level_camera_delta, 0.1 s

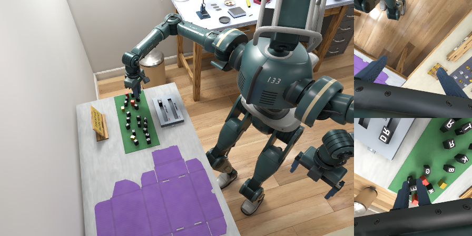R -238 952 962, -1 100 0, -44 0 -90, 17. L 387 790 383, 0 100 0, 66 0 -75, 110. Base. Camera 1031, -3 77 64, 100 4 0

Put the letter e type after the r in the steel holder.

R552500480500543499492 L500500500 B500500500
